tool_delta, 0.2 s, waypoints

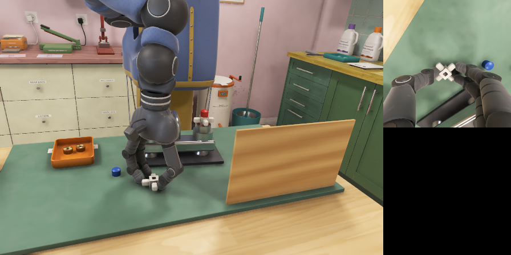R -66 375 540, -3 100 2, -83 -4 55, 33, tips 0 -28 176, 15 28 177, -15 28 178. Base. Camera 410, 3 41 91, 100 -6 0

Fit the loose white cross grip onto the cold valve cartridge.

R499501485500500500485t500528488i500476492m500476492 B500500500
